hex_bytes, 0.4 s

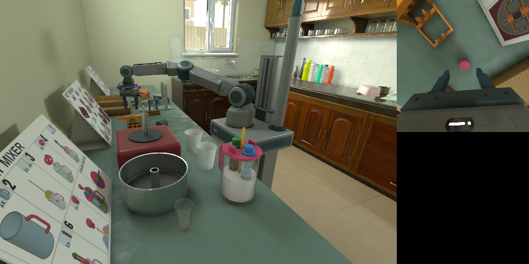R -427 361 1293, 0 100 0, -98 0 21, 64. Base. Camera 447, 1 38 93, 100 -1 0

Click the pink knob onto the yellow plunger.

7E882581C8008008006A0800800800
